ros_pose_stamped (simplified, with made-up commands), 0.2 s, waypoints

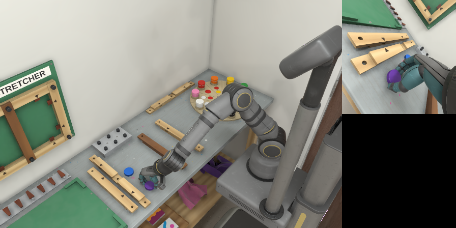R 350 397 8, 0 0 -100, 97 25 0, 36, tips 13 12 105, 18 63 105, 3 60 106. Base. Camera -224 878 1019, 52 -55 -65, -74 -68 -1
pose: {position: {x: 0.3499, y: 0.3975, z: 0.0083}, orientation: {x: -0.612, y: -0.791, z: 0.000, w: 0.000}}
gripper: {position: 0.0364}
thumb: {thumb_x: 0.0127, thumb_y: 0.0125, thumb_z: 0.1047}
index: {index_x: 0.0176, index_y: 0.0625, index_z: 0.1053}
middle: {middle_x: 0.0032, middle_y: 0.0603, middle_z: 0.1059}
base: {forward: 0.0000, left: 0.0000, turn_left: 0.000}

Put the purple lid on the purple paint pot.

pose: {position: {x: 0.3506, y: 0.3863, z: 0.0395}, orientation: {x: -0.640, y: -0.769, z: 0.001, w: -0.001}}
gripper: {position: 0.0193}
thumb: {thumb_x: 0.0137, thumb_y: 0.0288, thumb_z: 0.1012}
index: {index_x: 0.0176, index_y: 0.0534, index_z: 0.1033}
middle: {middle_x: 0.0032, middle_y: 0.0593, middle_z: 0.1042}
base: {forward: -0.0001, left: -0.0001, turn_left: 0.000}
